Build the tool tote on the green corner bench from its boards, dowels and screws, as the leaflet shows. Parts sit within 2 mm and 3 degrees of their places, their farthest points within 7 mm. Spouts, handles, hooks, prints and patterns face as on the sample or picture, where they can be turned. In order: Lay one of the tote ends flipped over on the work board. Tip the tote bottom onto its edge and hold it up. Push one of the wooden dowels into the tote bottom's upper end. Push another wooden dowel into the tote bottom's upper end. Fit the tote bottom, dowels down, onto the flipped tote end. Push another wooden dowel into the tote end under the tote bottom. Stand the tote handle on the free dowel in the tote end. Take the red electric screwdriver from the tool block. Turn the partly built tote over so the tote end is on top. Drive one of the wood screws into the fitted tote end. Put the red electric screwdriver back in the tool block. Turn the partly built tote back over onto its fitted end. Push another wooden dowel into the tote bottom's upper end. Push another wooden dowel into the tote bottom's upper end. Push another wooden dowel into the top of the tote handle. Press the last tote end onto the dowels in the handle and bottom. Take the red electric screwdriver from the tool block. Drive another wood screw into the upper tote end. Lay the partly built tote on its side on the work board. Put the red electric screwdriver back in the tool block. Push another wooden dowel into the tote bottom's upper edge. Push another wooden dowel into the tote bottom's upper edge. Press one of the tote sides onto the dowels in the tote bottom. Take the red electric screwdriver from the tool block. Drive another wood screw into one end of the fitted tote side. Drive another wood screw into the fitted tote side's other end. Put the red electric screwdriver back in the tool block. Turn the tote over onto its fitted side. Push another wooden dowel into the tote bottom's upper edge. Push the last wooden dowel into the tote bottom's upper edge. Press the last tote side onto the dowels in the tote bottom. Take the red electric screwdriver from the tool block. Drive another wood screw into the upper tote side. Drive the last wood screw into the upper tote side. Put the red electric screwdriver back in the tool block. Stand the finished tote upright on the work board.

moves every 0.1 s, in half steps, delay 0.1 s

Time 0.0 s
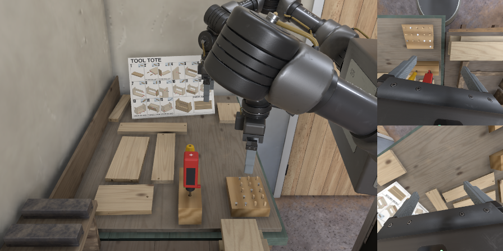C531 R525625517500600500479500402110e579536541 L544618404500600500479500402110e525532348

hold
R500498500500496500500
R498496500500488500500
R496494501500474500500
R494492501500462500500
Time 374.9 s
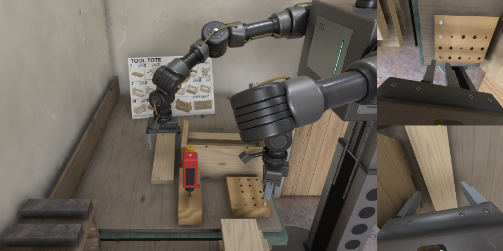C531 R482671490501600500400501498098e528571519 L565664417500600500520500598023e539567370

hold
hold
hold
L500516498
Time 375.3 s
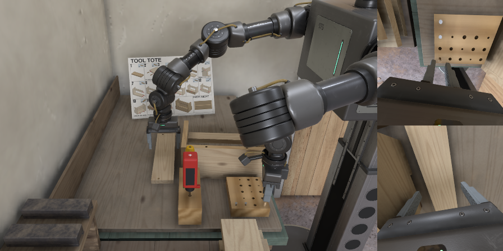C531 R481671490501600500400501498098e528571519 L565665417500600500520500598023e539568370

L500532498502500498500e508522490
L500538498
L500532498
L500518500
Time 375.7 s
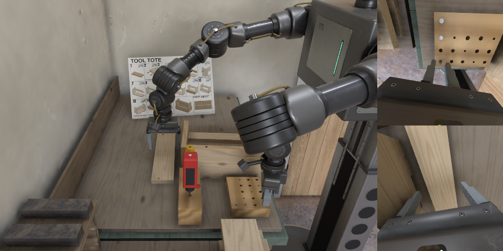C531 R482671490501600500400501498098e528571519 L565669417501600500520500598023e540572368

hold
L500500502
hold
hold
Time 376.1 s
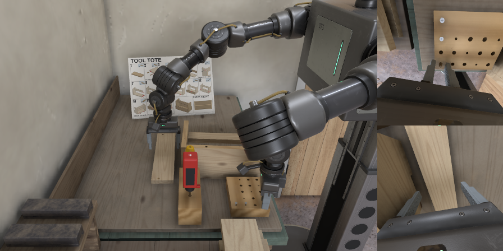C531 R481671490501600500400501498098e528571519 L565672417501600500520499598023e540574368

L500500500500500500477
hold
hold
hold
hold
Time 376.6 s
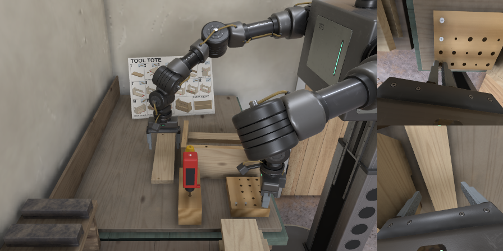C531 R481671490501600500400501498098e528571519 L565672417501600500520499598007e540574368

hold
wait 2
L502482500
L500462502
L490444510
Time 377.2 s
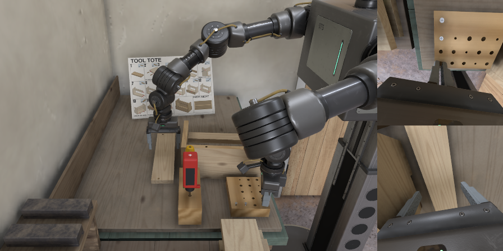C531 R481671490501600500400501498098e528571519 L565671417501600500520499598006e540573368

L478438521
L460442540
L441448556
L431452567
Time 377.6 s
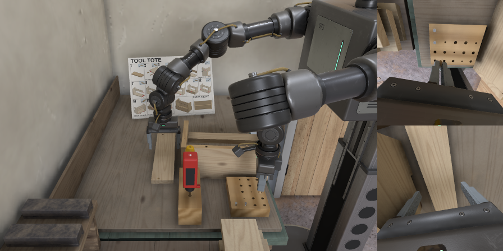C531 R482671490501600500400501498098e528571519 L561660421501600501520499598006e537562372

L429452569
L429452569e488448554
L431452569500500502500e490452554
L430452571e492456555
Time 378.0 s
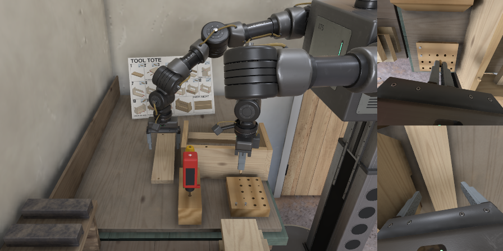C531 R481671490501600500400501498098e528571519 L545649436501600500520500598006e534552382

L431454569e494462555
L431454569e496462556
L431454567
L433458566
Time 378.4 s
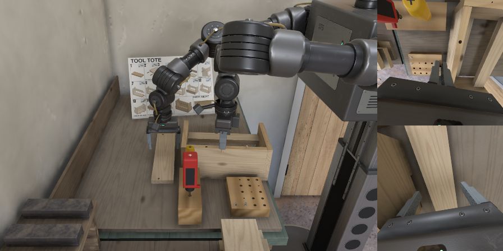C531 R481671490501600500400501498098e528571519 L531639450500600500520500598006e533544394

L439468559
L460490540
L480514519
hold
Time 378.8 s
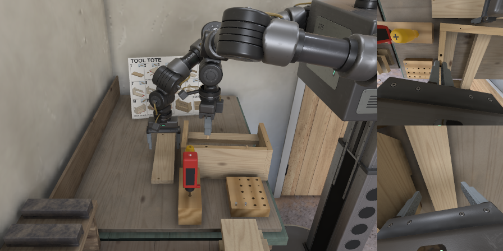C531 R481671490501600500400501498098e528571519 L521634460500600500520500598006e533540406

L500508498
hold
hold
hold
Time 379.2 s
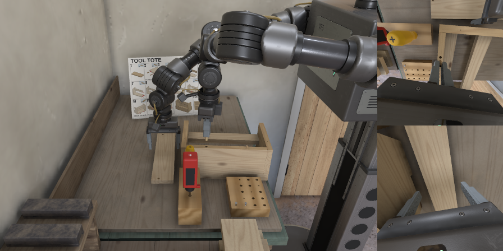C531 R481671490501600500400501498098e528571519 L521637461500600501520499598006e533542406

L500516502
L502530502
L502536502
L500530502
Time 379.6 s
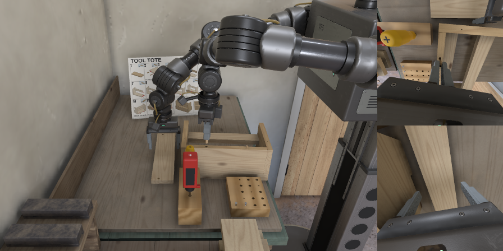C531 R481671490501600500400501498098e528571519 L521640461500600500520500598006e532544407

L500524502
L500518500
hold
hold
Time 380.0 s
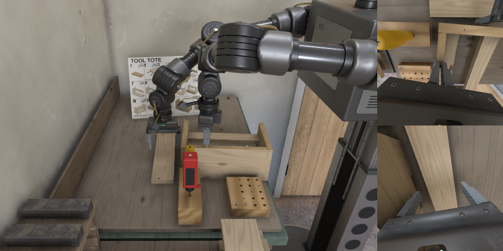C531 R481671490501600500400501498098e528571519 L521645461500600500520500598006e532548408

hold
hold
hold
L502500502500498500514
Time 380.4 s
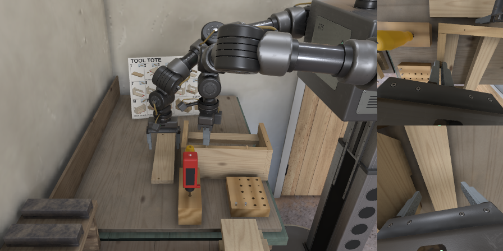C531 R481671490501600500400501498098e528571519 L521645461500600500520500598006e532548408

hold
L502500502500500498500
hold
hold
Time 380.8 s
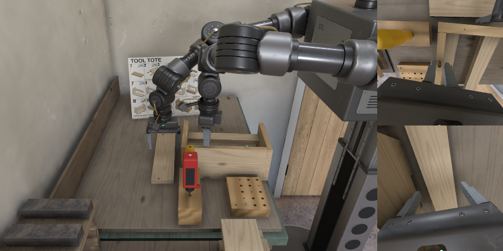C531 R482671490501600500400501498098e528571519 L521645461501600500520500598020e532548408

hold
L500480498
L499466496
L496474484
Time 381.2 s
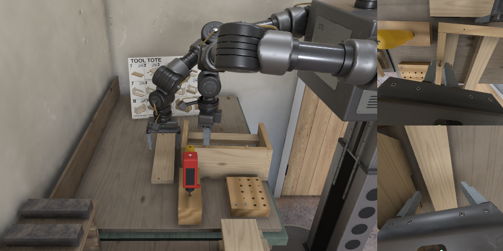C531 R481671490501600500400501498098e528571519 L521643461501600500520500598020e532547408

L495496477
L495516479
L498528490
L500532498
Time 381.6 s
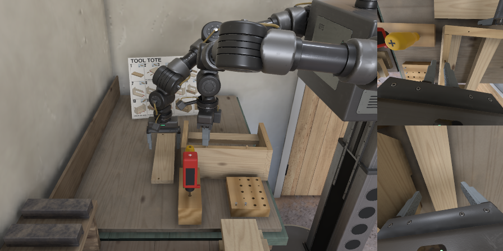C531 R482671490501600500400501498098e528571519 L520643457501600500520500598020e532546404

L500534500
L502540500
L502540500
L502536500
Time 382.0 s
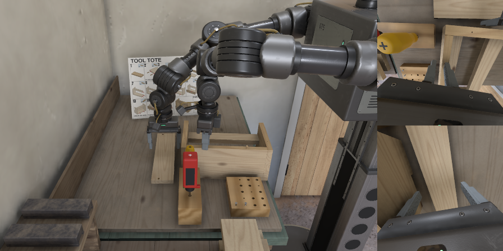C531 R482670490500600500400500498098e528571519 L520646457500600501520499598020e532549404

L502532500
L502520498
L502506498
L501504496
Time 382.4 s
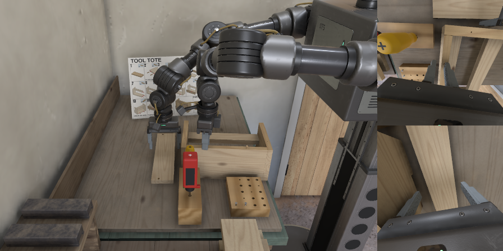C531 R482671490500600500400500498098e528571519 L520646458500600502520498598020e532550404

hold
L502504498
hold
hold
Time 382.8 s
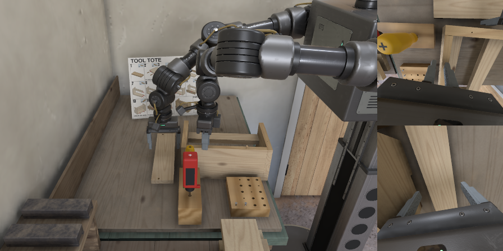C531 R482671490501600500400501498098e528571519 L520646457500600501520499598020e532549404

hold
R500516502500500502500
R498532502
R498542502
R498540502e514544478
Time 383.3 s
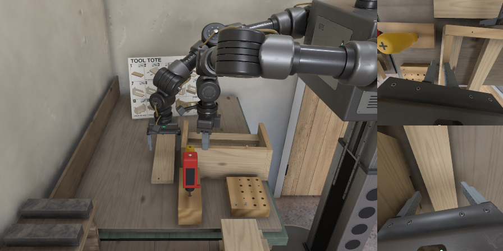C531 R482673491500600500400500498098e529573519 L520646457501600500520500598020e532549404

R500536500
R500532500
R500520500
hold
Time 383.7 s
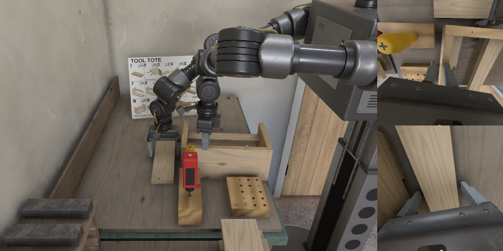C531 R481680491500600500400500498098e531581514 L520646457501600500520500598020e532549404

hold
R500500500
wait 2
R498500500500500500460
R500500500500500500460
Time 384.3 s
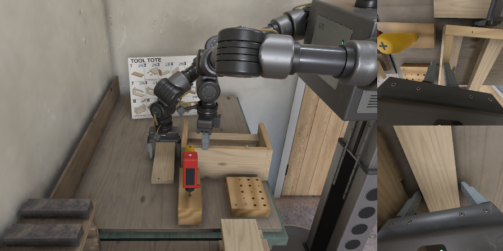C531 R481682491500600500400500498098e532582514 L520646457501600500520500598020e532549404

R500500500500500500460
R500500500500500500460
R498500500500500500490
R500500500500500500490
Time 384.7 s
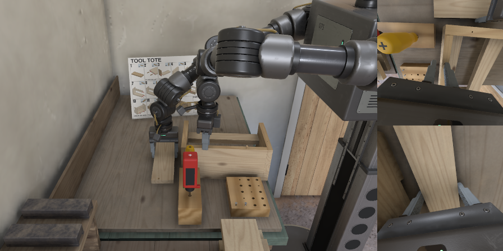C531 R481682491500600500400500498080e532582514 L520646458501600500520500598020e532549404

R500500500500500500490
hold
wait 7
R500480500 L500486498500500500540
R500456500502502500500 L498466492500498500540
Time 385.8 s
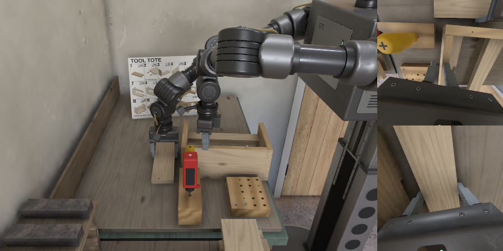C531 R482682491500600500400500498080e532582514 L520646457501600500520500598020e532549404

R498432500500506500500 L490440476500494500538e506450472
R502422500500512500500 L486426456498492500500
R502406500500526500500 L482418440498490500500
R503396497500540500500 L482418438500488500500
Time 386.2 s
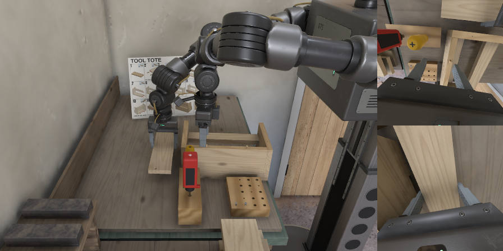C531 R481668491499600500400499504080e528572520 L518634451500600500516500599064e533541399

R502388500500546500500 L477422433500488500500
R502386500500548500500 L476428428500488500500e525446437
R504386499500550498500e498424519 L474446420500488500500e528444442
R509390496500552498500e503414514 L472466410500488500500e528458440
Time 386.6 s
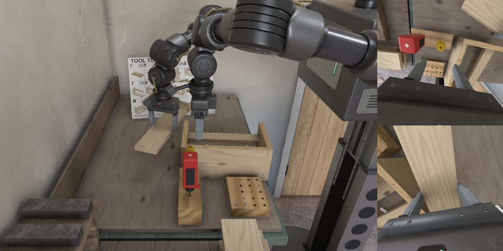C531 R482646491499600500407499536080e526558527 L513619437500600500507500600064e537530387

R534406486500558500500e506414519 L471488408500488500500e522484442
R562430476500564500500e508426525 L475506415500490500500e515504447
R585468467500560500500e507450521 L483522442500494500500
R596500462500554498500e504478516 L492530473
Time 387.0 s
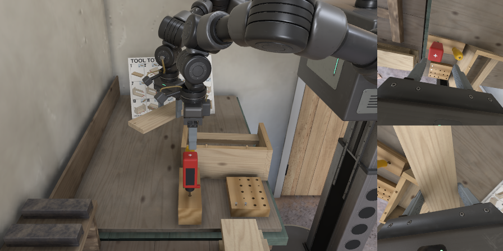C531 R490629487499600500430499571080e527542532 L507617420500600500500500600064e541525375

R604518462500550498500e499502506 L499522494498498500500
R604522462498550498500e499504496
R604524460498548500500e499506488
R605522458500550500500e498516480
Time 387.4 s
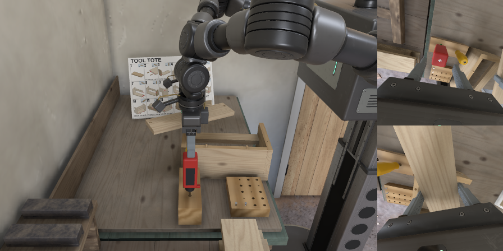C531 R510632479499600500459500591080e527539533 L506621418500600500499500600064e541528373

R605522458500550498500e498524466
R603522458500548498500e502508454 L500500500
R589526466500540500500e502506454
R572528474500532500500e502520456
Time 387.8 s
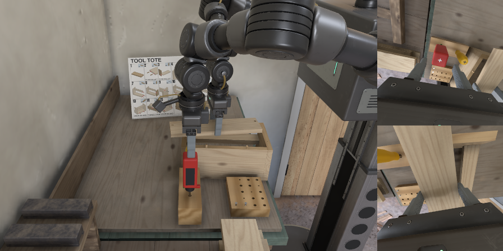C531 R531637471499600500491500600080e527542527 L507621418500600500498500600064e541528373

R546534484500522498500e499530476
R521536493e499530486
R504524499
hold
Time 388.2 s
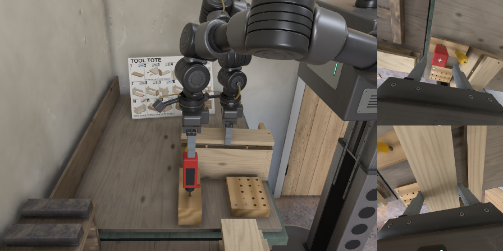C531 R539644468500600500504500600080e527547521 L507621418500600500498500600064e541528373

hold
hold
hold
hold
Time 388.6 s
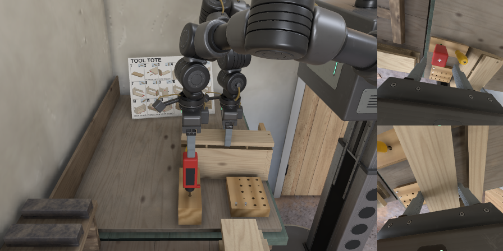C531 R539644468500600500504500600080e527548521 L507621418500600500498500600064e541528373

R500504500
R500510500 L500500500
R500514500
R500512500
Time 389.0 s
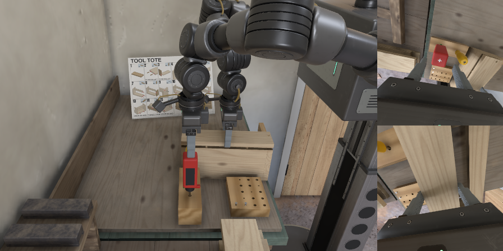C531 R539646468500600500504500600080e527549521 L507621418500600500498500600064e541528373

R500508500
hold
hold
R500504500500500500515
R500498500
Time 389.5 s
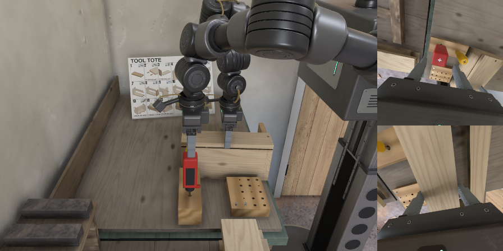C531 R539647468500600499504501600080e527550521 L507621418500600500498500600064e541528373

R500488500
R500476500
R502470502
R502472502
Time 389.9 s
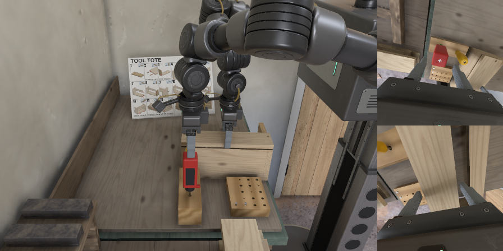C531 R539645468500600499504501600095e527548521 L506621418500600500498500600064e541528373

R500482500
hold
hold
hold
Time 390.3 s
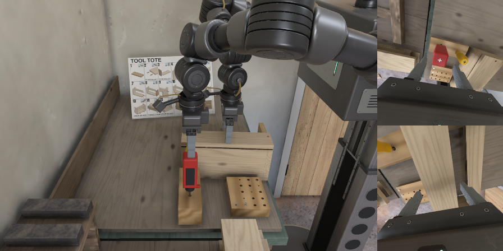C531 R539641468500600499504501600095e527545522 L507621418500600500498500600064e541528373

R502500500
R501500496500500500460
R502502489500500500460
R500502484500500500460
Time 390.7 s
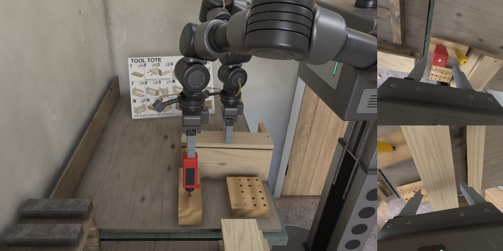C531 R539641467500600499504501600095e527545521 L507621418500600500498500600064e541528373

R500502482
R500502482
R500502482
R500502482
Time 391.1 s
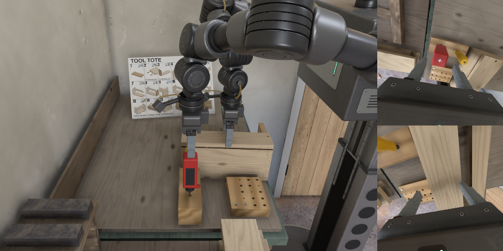C531 R539641464500600500504500600091e528546518 L507621418500600500498500600064e541528373

R500502482500502500460
R499506486500502500460
R498514492500500502460
R500522498500500502460
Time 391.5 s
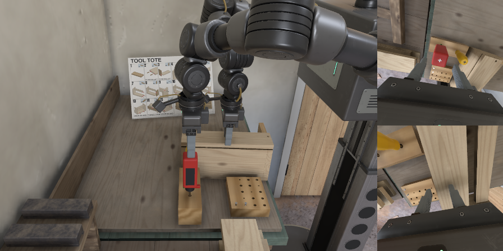C531 R538642460500600500505500600035e528547515 L507621418500600500498500600064e541528373

R500524502500500500473
R501528504
R501534504
R501536504
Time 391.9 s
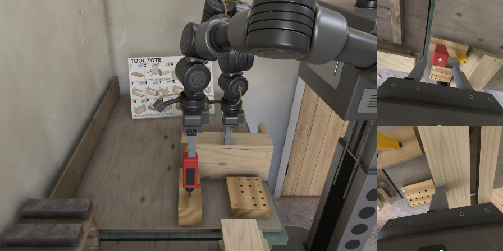C531 R538644460499600499505501600000e528549514 L507621418500600500498500600064e541528373

hold
R499526504
R499512504
R499504504
R501502504
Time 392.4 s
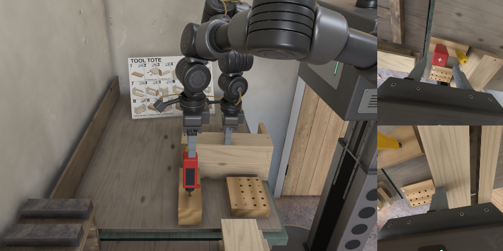C531 R538644460500600499505501600000e528549514 L507621418500600500498500600064e541528373

hold
hold
hold
R500502502 L500520500500504500500
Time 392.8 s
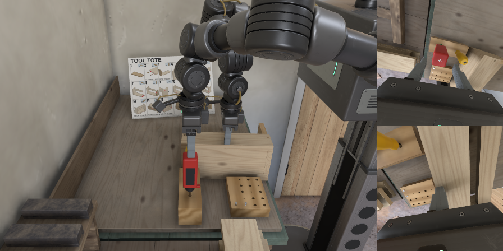C531 R538644460500600500505500600000e528549514 L507621418500600500498500600064e541528373

L498544500500506500500
L498562500502506500500
L498570500
L502576500
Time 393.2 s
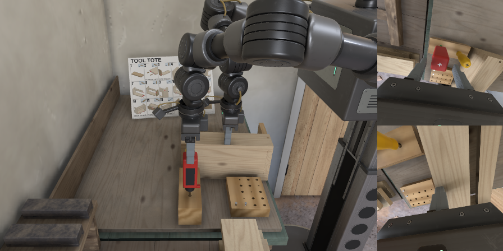C531 R539644460500600500505500600000e528549514 L506628418500600500502500600064e540533373

L500574500
L500566500
L500554502
L500532500
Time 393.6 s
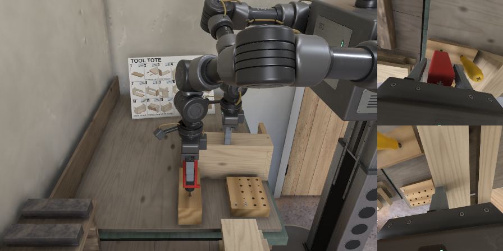C531 R539644460500600500505500600000e528549514 L506641418501600501502499600064e537543374

L500512500
hold
hold
L500500500500500500460
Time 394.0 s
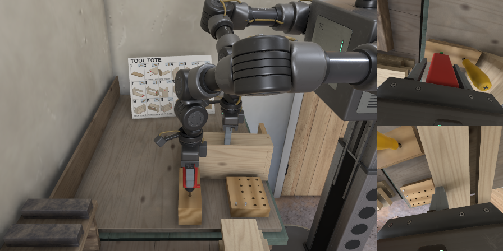C531 R538644460500600500505500600000e528549514 L506647418500600501502499600064e537546375

L500500500500500500460
L500500500500500500460
hold
L500500500500500500460
L500500500500500500490
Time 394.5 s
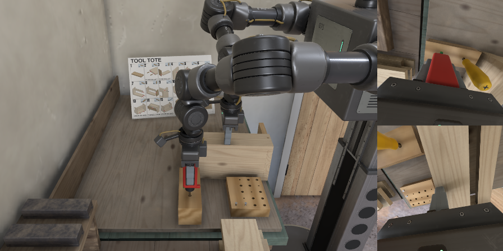C531 R538644460500600500505500600000e528549514 L506647418500600501502499600043e537546374

L500500500500500500490
L500500500500500500490
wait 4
L500478500e502478502
L500454500
L498426500
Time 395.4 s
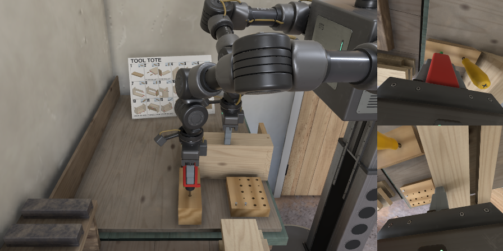C531 R538644460500600500505500600000e528549514 L506645418500600501502499600042e537545374

L500412502
L500418500
L500438500
L500464500
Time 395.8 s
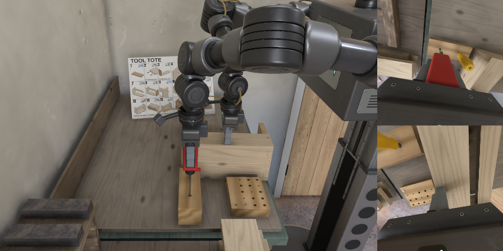C531 R538644460500600500505500600000e528549514 L506631418500600501502499600042e539534373

L500486500
hold
hold
R501486504498500500540e501482504 L520498500500504500500
R500472508494500501540 L543496501500510500500
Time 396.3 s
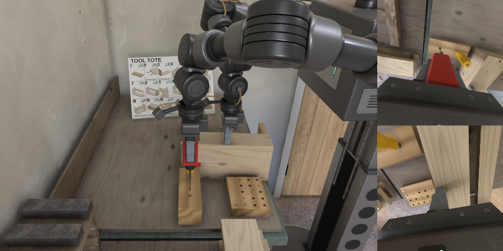C531 R538644460500600500505500600000e528549514 L506626418500600501502499600042e540532373

R500472527482500502540 L574494500500516500500
R504488546469500501540 L598494498500522500500
R505496560461500501534 L611494500500524500500e521484467
R503496561457500501500 L609496502500524500500e519484473
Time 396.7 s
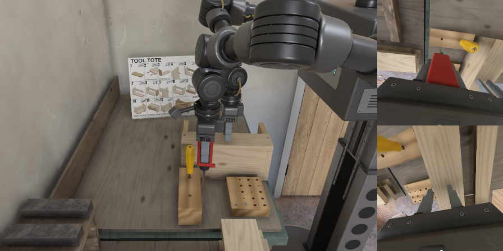C531 R538640465499599489505511599042e527547527 L520626417500600501512499599042e543530367

R503496561457500501500 L598506500500522498500e510496488
R503496559459500501500 L585520497500520498500e501510494
R503496559459500501500 L555534498500512498500
R503496557459500501500 L524536499500506500500
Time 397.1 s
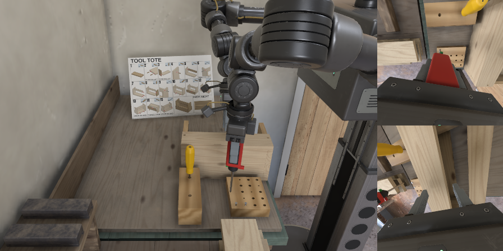C531 R539640477498592460504540592062e530556562 L540628417500600500528500596042e545529363

R503496559459500501500 L504524501
R503496561459498501500 L500508502
R504500556457500501500
R504506552457500501500
